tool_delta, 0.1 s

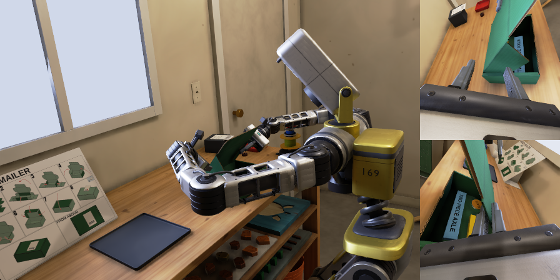R 81 469 1394, -76 28 -58, -60 -65 46, 8. L -70 447 1216, 30 50 81, 65 51 -56, 56. Base. Camera 622, -3 29 96, 100 10 0

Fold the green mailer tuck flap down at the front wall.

R498488500495500487497 L527491483490485491510 B500500500
